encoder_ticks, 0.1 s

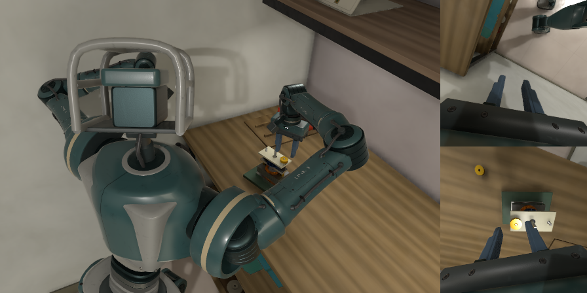R joints 110 19 -110 79 -69 81 50, 522 -80 177, 1 0 -100, -8 100 0, 43. L joints 91 79 -70 126 103 -107 -52, 330 330 221, 0 0 -100, -99 17 0, 32. Torso joints 372. Base. Camera -341 -491 930, 62 49 -62, 62 -78 1
3300,2265,796,2944,1264,2969,2620,43,3086,2950,1256,3476,3221,827,1462,32,372,0,0,2048

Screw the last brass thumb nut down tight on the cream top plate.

3311,2323,813,3035,1248,2979,2487,43,3087,2950,1256,3476,3221,827,1462,32,372,0,0,2048
